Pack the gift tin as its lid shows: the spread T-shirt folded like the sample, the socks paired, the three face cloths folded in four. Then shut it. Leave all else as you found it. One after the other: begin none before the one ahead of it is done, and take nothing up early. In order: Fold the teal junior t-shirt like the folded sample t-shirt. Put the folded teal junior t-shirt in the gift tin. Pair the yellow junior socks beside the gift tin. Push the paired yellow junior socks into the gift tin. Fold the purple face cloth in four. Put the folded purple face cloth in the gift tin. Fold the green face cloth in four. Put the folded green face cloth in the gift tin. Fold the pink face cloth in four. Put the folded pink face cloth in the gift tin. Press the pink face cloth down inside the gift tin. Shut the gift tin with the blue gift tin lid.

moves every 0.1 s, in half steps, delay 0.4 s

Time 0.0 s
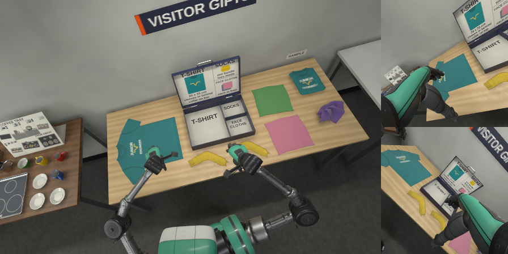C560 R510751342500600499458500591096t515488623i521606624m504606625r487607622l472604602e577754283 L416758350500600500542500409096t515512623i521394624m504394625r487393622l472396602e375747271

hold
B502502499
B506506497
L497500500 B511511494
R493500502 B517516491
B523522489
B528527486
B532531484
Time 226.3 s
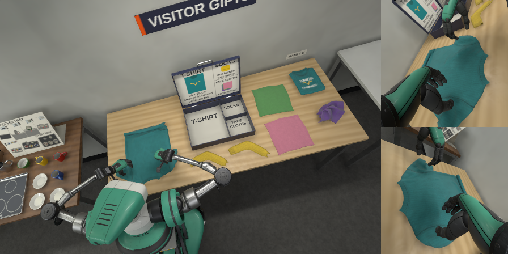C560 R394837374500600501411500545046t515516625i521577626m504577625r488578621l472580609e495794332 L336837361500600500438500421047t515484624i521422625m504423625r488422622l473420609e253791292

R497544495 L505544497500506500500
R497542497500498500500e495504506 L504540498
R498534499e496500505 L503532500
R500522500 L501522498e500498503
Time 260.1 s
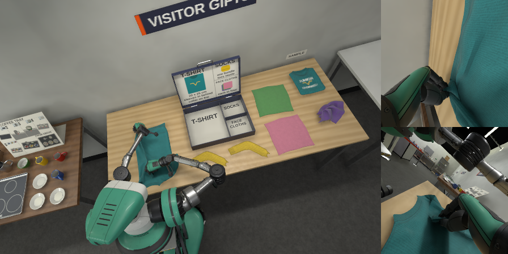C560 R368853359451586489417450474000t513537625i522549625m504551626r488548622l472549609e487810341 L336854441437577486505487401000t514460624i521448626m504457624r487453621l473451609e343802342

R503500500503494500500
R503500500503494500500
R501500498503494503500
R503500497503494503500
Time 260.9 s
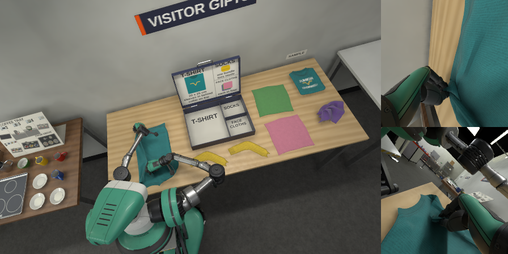C560 R369853359451586489421450464000t513537625i522549625m504551626r488548622l472549609e487811342 L336854441437577486505487401000t514460624i521448626m504457624r487453621l473451609e343802342

R503500500
R503500500503496500500
hold
R501500498500498500500
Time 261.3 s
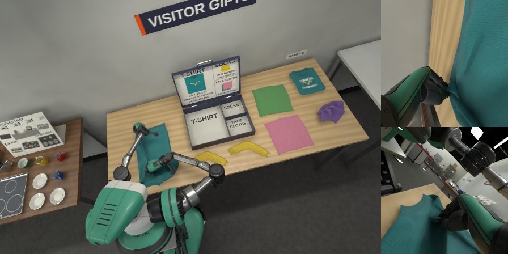C560 R369853359451586489423451459000t513537625i522549625m504551626r488548622l472549609e486811342 L336854441437577486505487401000t514460624i521448626m504457624r487453621l473451609e343802342

R501500498500498500500
hold
R498498499
hold
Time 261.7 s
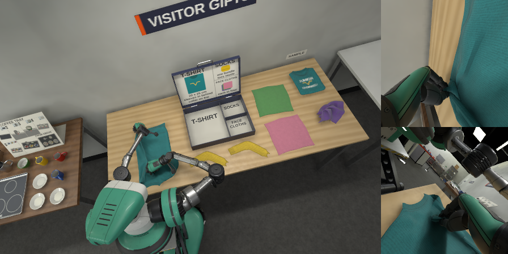C560 R370853359451587489424452457000t513537625i522549625m504551626r488548622l472549609e486812342 L336854441437577486505487401000t514460624i521448626m504457624r487453621l473451609e343802342

hold
hold
R501498498t506535484i497482492m501491496 Lt505472487i498520491m501504497
R503498500t504522490i499494497m501499497r499506501l499507502 L500498500t503484493i499510495m500495500r499493501l499494501e492498504
R503498500500502497500t502500498i499510501m500512500r499515501l499517502 L501498498t501505500i500493499m499483502r499484501l498486501
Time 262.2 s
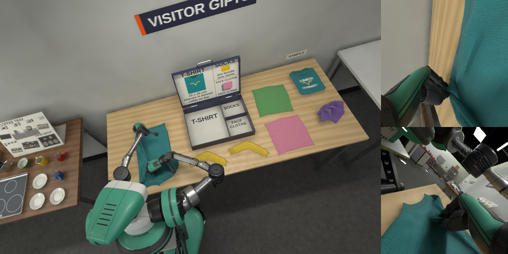C560 R370853359451587489424452456000t513537625i522549625m504551626r488548622l472549609e486812343 L336854441437577486505487401000t514460624i521448626m504457624r487453621l473451609e343802342

R503498500t502486499i500519501m500518500r500519500l500520501 Lt501517501i499484500m500478503r500482501l499480500
R503498500t502482500i499520499m500514499r501513499l501518499 L501498498t501521501i499484500m499477503r500482500
R503498500500502500500t501484501i499515499m500511500r501508499l501509499 L501498498t500517501i500486500m500488500r501489499l501493499
R503498500498502499500t500494500i500506499m500505500r500506500l501504499 L501498498t500506500i500494499m500494499l501494499
R503498500500502497500i500501500r500505500 L501498498t500501500
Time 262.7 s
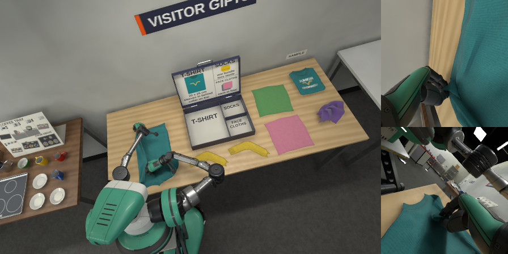C560 R370853359452587489423453457009t514536624i521558626m504561625r487561623l471564611e486811342 L336854441437577486505487401008t515465624i521441626m504442625r487439622l471438610e342801343

R503498503t500501500 L501498498t500498500
R502496501 L501498498
R503496500498502499500 L502498501i500501500e521504494
L502498501e541508488
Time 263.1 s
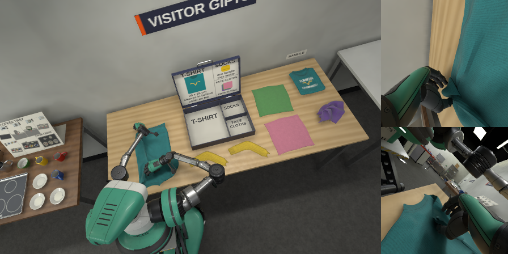C560 R371853359453588489422453458035t515522624i521572625m504571625r488571622l472573609e487811342 L336854440437577487505487401036t515479625i521428625m504429625r488428621l472427609e340801344

Le532506490
hold
R500500500501500498500
L500498500
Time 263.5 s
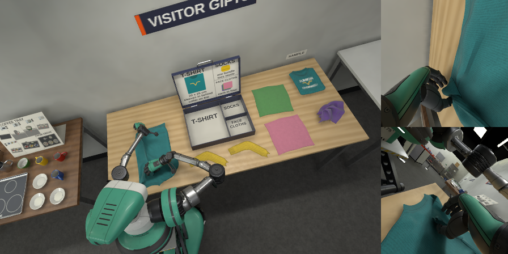C560 R371852359454588489421454459034t515522624i521572625m504571625r488572622l472573609e487810342 L337854441437577487505487401034t515478625i521429625m504428625r488428621l472426609e344802343

hold
hold
hold
R500494500500502497500 L502496501503500497500e488498505
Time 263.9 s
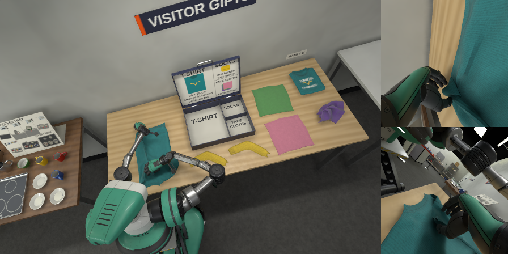C560 R371852359454588490421454459034t515522624i521572625m504571625r488572622l472573609e487810342 L337854441437577486505487401034t515478625i521429625m504428625r488428621l472426609e345802342

R502490501499506494500 L503490503502498494500e470490508
R503486500498510490500 L504484501502498491500
R506482499497512487500e506476499 L504480498502500488500
R507476504500514484500 L504474498502500486500
R507476504498514483500 L503472497503500484500
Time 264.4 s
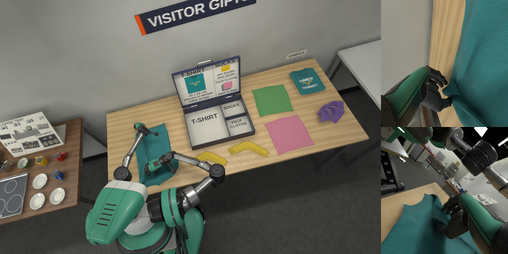C560 R372852359455589490420455460034t515522624i521572625m504571625r488572622l472573609e487809342 L337853441438578487505487401034t515478625i521429625m504428625r488428621l472426609e342801343

R509476502497514482500 L504474495504500483500
R509474505497516482500 L501472496504500483500
R507476504500516482500 L499474494503500484500
R509476505498516483500 L499474492503500484500
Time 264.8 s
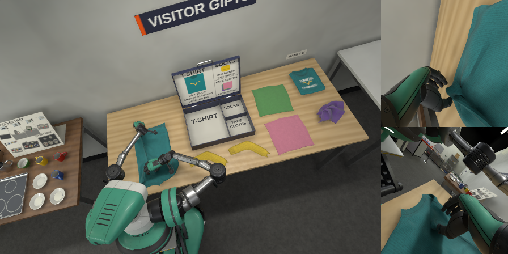C560 R373848360464593493413463468034t515522624i521572625m504571625r488572622l472573609e488804341 L338849441445583488504489401034t515478625i521429625m504428625r488428621l472426609e330797345

R512476505497518487500 L499474492502502486500
R512476505498520490500 L498474493500502487500
R512478507499522492500 L498476490502502488500
R511478509499522494500 L495476488502504488500
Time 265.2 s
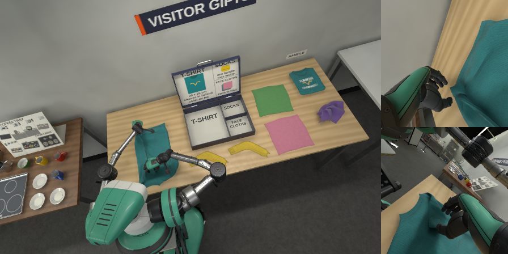C560 R375843361476597495405475479034t515522624i521572625m504571625r488572622l472573609e489800342 L339844440455589491503491400034t515478625i521429625m504428625r488428621l472426609e319794345

R512478510498522496500 L493476486502504488500
R512476510499522494500 L493476484502502488500
R513478513499522494500 L493476481501502490500
R513478516499524494500 L490476481501504490500
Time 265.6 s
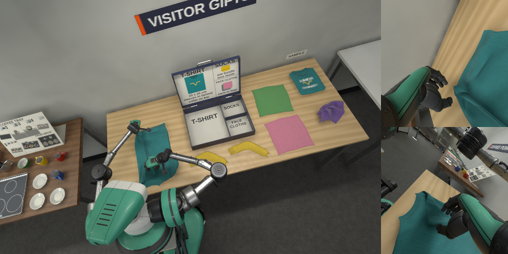C560 R378839362482598497402482494034t515522624i521572625m504571625r488572622l472573609e491797340 L339839438463593493501493400034t515478625i521429625m504428625r488428621l472426609e311792344

R513478516498524496500 L488476480502504488500
R512478517498522496500 L486478476502504488500
R513478519499522494500 L485478474499504489500
R513478522499522494500 L483478473499504489500
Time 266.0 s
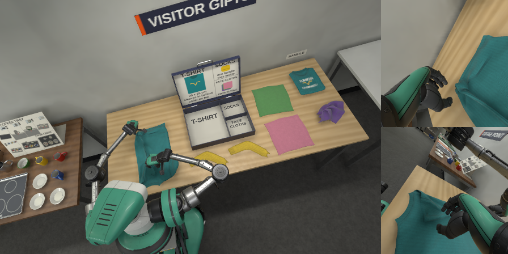C560 R381834365485599499402485510034t515522624i521572625m504571625r488572622l472573609e492795337 L338834435471595495498494400034t515478625i521429625m504428625r488428621l472426609e302790342

R513478522499524494500 L482478472502502488500
R513478522498524493500 L480480471502502488500
R512478523498522493500 L479480469501504490500
R514480524499522494500 L479480466501504490500
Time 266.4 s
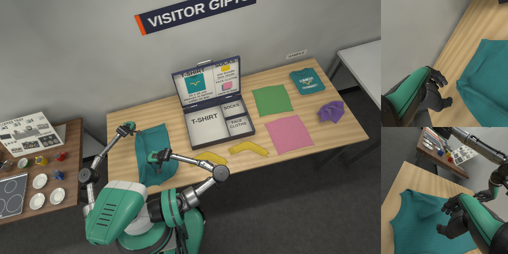C560 R384830369489599500404489527034t515522624i521572625m504571625r488572622l472573609e493793337 L335829430479598496494495400034t515478625i521429625m504428625r488428621l472426609e293790339

R515478526498522496500e497486503 L479478466501504490500
R514478527498524496500e496484505 L477480465499504489500e458496470
R514478527499524494500 L474480463500504487500
R514480527499522494500 L474480463502502488500
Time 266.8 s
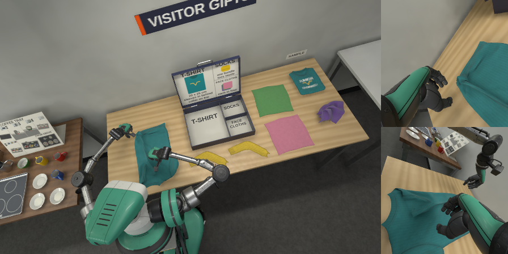C560 R387825374493600501410494543034t515522624i521572625m504571625r488572622l472573609e492792337 L331825424486599499492497400034t515478625i521429625m504428625r488428621l472426609e283791333

R512482526499518494500 L476484467501502490500
R510486522498516496500 L479486472499502492500
R509490518500512497500 L485490477499502494500
R508492512500508497500 L490494484500502497500
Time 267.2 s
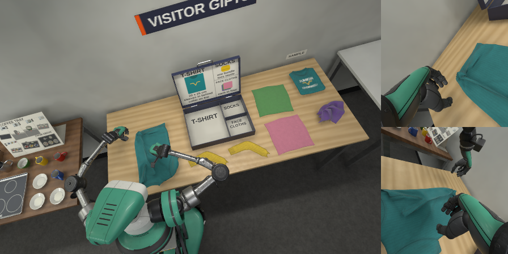C560 R390821380497600501419497558034t515522624i521572625m504571625r488572622l472573609e491789339 L327821416495600500489499401034t515478625i521429625m504428625r488428621l472426609e274791326

L495496491
R502498501500502500500
hold
hold
